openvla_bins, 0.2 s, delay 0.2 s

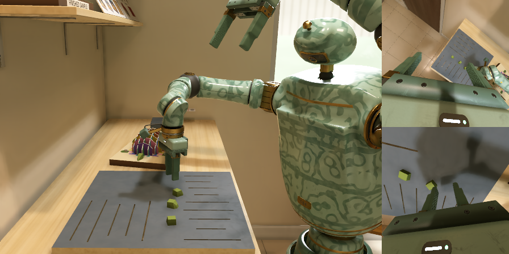R -58 143 1085, -2 97 26, -45 -24 86, 37. L 81 -176 731, -49 87 -1, -43 -24 87, 110. Base. Camera 490, 2 -97 -26

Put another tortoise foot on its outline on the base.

128 128 128 128 128 128 86 128 128 128 128 128 128 255 128 128 128
